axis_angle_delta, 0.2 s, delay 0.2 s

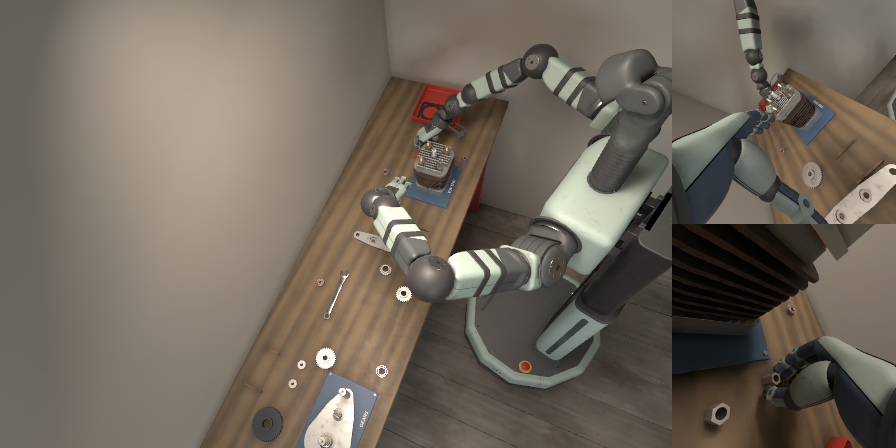R 602 -115 24, -1 0 -100, 62 78 0, 19, tips 13 24 105, 17 54 106, 4 55 105, -10 57 102. L 461 221 249, 1 -1 -100, -25 97 -1, 81, tips 12 29 92, 18 -108 92, 3 -108 93, -11 -109 90. Base. Camera 33 679 1393, 41 -24 -88, -75 -64 -18

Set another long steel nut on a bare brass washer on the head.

right position: -0.1 0.0 -0.4; rotation: 0.04 -0.90 0.43 0.1; gripper: 0.5; thumb: 0.0 0.6 0.0; index: 0.0 -0.8 0.0; middle: 0.0 -0.8 0.0; ring: 0.0 -0.6 0.0
left position: 0.0 0.0 0.0; thumb: 0.0 -0.1 0.1; index: 0.0 0.0 0.0; middle: 0.0 0.0 0.0; ring: 0.0 0.0 0.0
base: 0.0 0.0 0.0
